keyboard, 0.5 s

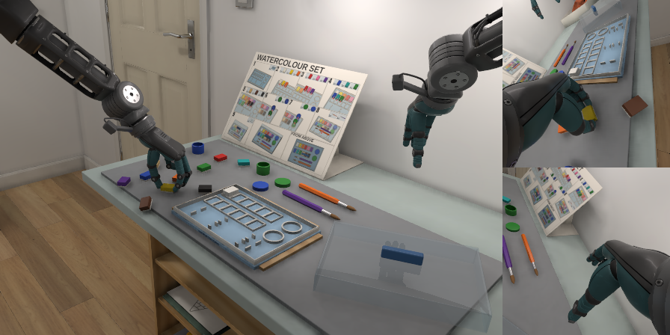R 338 328 840, 0 100 -1, 19 1 98, 96, tips 15 -12 123, 21 106 124, 4 106 125, -13 107 122. L -188 478 964, -1 100 0, -99 -1 15, 27, tips 15 -26 124, 24 -68 125, 7 -68 125, -10 -40 63. Base. Camera 507, 1 41 91, 100 -3 0

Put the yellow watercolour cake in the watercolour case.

L> d46 r30 s12 q13 x15 index 0 1 0 middle 0 1 0 ring 0 -1 -4
